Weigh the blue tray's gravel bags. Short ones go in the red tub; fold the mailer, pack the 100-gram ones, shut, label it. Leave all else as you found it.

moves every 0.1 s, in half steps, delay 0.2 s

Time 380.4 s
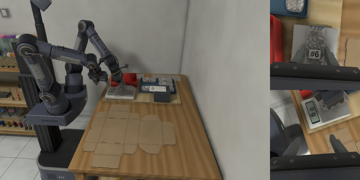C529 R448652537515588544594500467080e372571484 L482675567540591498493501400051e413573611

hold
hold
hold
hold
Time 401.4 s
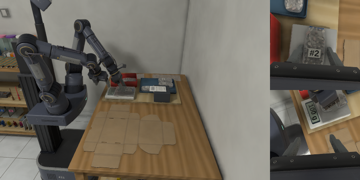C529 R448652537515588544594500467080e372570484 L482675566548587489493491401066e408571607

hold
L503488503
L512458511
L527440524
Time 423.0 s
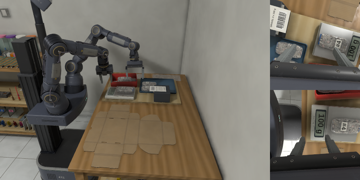C529 R451658560505598518600494507055e400573494 L501657573503594466400500492102e431585629

hold
L497498500
B500494499
B500484496
B501472493
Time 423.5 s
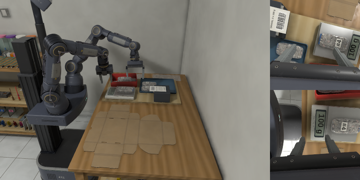C529 R451658560505598518600494507055e400573494 L501658573503594466400500493102e432586629

B501461490
B501453488
B501446486
B501439484
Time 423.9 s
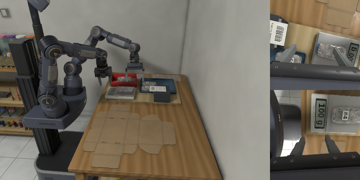C529 R451658547505598517600494505055e398573482 L501658560502594465400500495102e432586616

B501435483
B501433483
B500435484
B500438484
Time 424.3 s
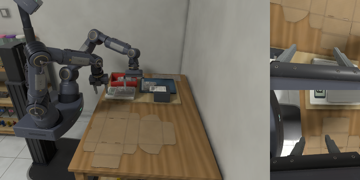C529 R448658517506598517600494501055e393573455 L499658527500594465400500499102e433586588

B501442485
B501447486
B501457489
B501466491
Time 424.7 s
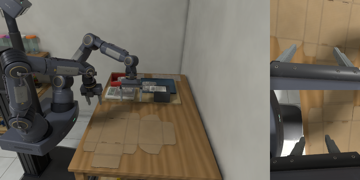C529 R443658486507598517600494496055e386573426 L495657493499594466400500504102e432586557

B501477494
B500488497
hold
hold
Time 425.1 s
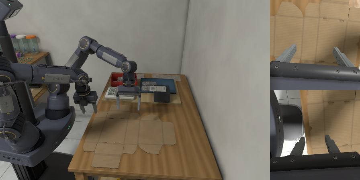C529 R441658468507598517600494493055e381573410 L492657474498594466400500507102e431586539

hold
hold
hold
hold
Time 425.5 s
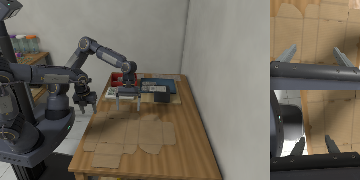C529 R440658468507598517600494493055e381573409 L492658474498594466400500507102e431586539

R497504500 L497504500
R497532500 L498536499
R498562499 L500570500
R498578499 L500588500
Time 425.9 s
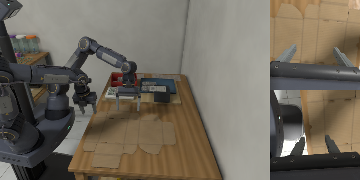C529 R440658467507598517600494493055e381573409 L492658473498594466400500507102e431586539

R499576502 L498584499
R497576500 L497576500
R497572500 L497566500
R497544500 L498552499
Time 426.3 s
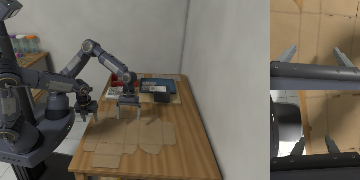C529 R440673467507598517600494493055e388575411 L492675473498594466400500507102e436590538

L498544499
L497530500
L496522502
L496526502
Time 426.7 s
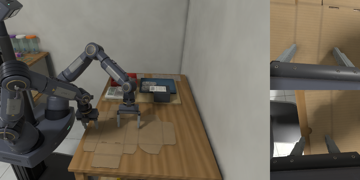C529 R440683468507598517600494493055e393577412 L492687473498594466400500507102e440595537

L494532500
L494534500503502500500
hold
hold
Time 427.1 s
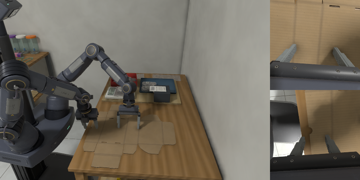C529 R440683468507598517600494493055e394577412 L492688473498594465400500507102e441595537

hold
hold
R501498498
R504498498
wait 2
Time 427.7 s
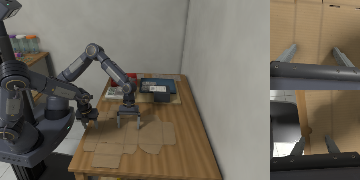C529 R440683467507598517600494493055e394578412 L492688473498594465400500507102e441595537

hold
R499522502
R500542503
R509532502
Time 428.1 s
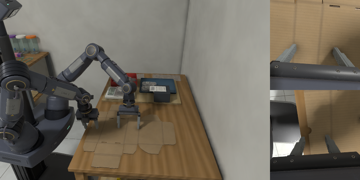C529 R441683467507598517600494493055e394578412 L492688473498594465400500507102e441595537

R517510499
R524500497
R524500497
R517500499
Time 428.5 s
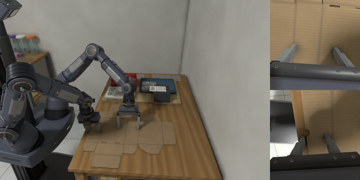C529 R442689468507598517600494493055e398580414 L492688473498594465400500507102e441595537

hold
hold
R514496499
R514492499
R515486498
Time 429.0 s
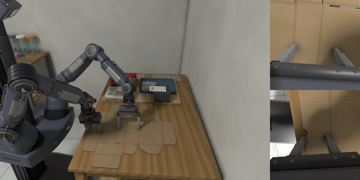C529 R443689467505598517600496493056e400581414 L492688473498594465400500507102e441596537

R518478497
R521472500
R524468500
R530464500
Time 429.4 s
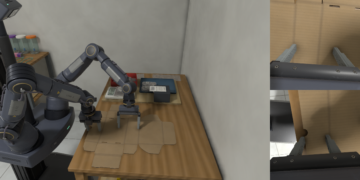C529 R444686467505598517600496493057e399580413 L492688473498594465400500506102e441596537

R535460499
R528462498
R530462500
R520478499
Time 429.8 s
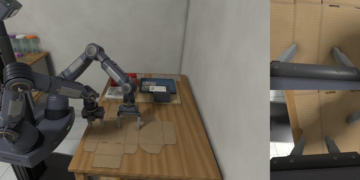C529 R449679467507598517600494493055e397579412 L492688473498594465400500506102e441595537

hold
hold
hold
R500498500
R494500500
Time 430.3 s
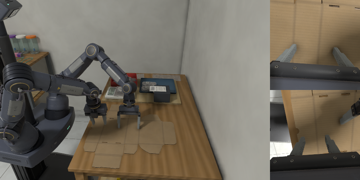C529 R452675467507598517600494493055e397579412 L492688473498594465400500506102e441595537

R473514503
R449530503
R445538502
R453542502
R473546500
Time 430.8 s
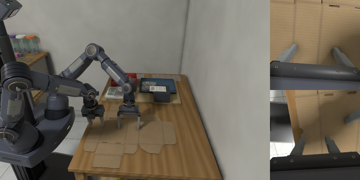C529 R447678467507598517600494493055e395578412 L492688473498594465400500506102e441595537

R495544496500498500500
R512528495
R521508497
R523500499
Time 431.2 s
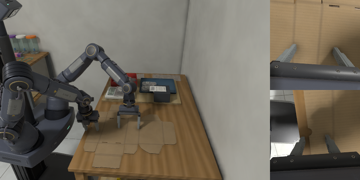C529 R441687467507598517600494494055e397579413 L492688473498594465400500506102e441595537

R520500499
R520500499
hold
L492534501
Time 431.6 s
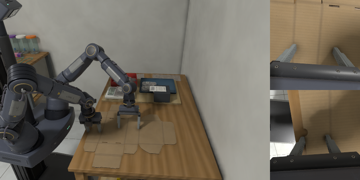C529 R444689467505598517600495494056e400581413 L492688473498594465400500506102e441596537

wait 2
R517496499
R517492499
R520484499
R521478500
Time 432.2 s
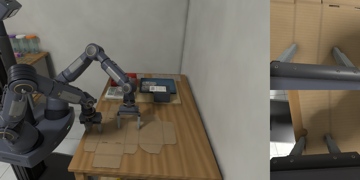C529 R444689467505598517600496494057e400581413 L492688473498594465400500506102e441596537

R524472500
R527470500
R533464499
R537460501
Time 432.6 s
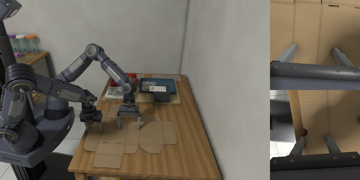C529 R445685467504599516600497494057e399581412 L492688473498594465400500506102e441596537

R527462500
R527464497
R518478497
hold
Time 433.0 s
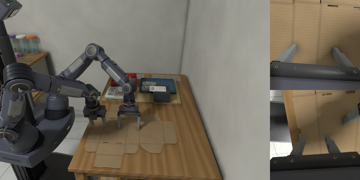C529 R452677467507598517600494494055e397580412 L492688473498594465400500506101e441595537

hold
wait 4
R498502499
hold
R500500500
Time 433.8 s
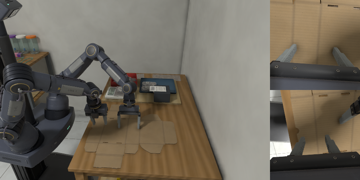C529 R453675466507598517600494494055e397580411 L492688473498594465400500506101e441595537

hold
R494502500
R472514502
R449528503
R442538502
